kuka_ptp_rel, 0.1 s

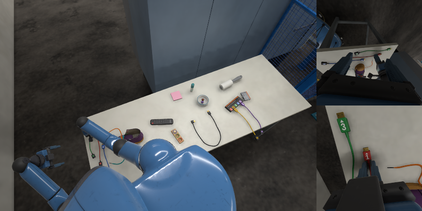R joints -9 40 52 0 -92 25, 651 -126 18, 0 0 -100, -28 -96 0, 14. L joints -1 34 86 31 -111 -109, 628 103 179, 8 -48 -87, 82 -47 33, 94. Torso joints 712. Base. Camera -31 -126 1250, 35 -34 -87, -75 -66 -4

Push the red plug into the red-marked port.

R: PTP_REL {A1 0.14, A2 0.75, A3 -1.50, A4 0.00, A5 0.74, A6 -0.15}
L: PTP_REL {A1 0.00, A2 0.03, A3 -0.07, A4 0.00, A5 0.02, A6 -0.02}
